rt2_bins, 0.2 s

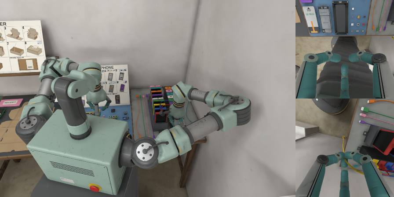R 411 -301 195, 0 0 -100, 100 5 0, 1, tips 0 -8 146, 7 3 146, -8 4 145. L 303 83 309, 0 0 -100, 74 -67 0, 22, tips 0 19 133, 16 -10 133, -16 -9 133. Base. Camera -322 -294 1002, 74 15 -66, 22 -98 2

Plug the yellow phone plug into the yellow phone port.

0 131 133 142 128 127 120 255 128 127 129 130 129 129 126 129 129 128 128 128 128 128 128 216 128 128 128 128 128 128 128 128 128 128 128 128
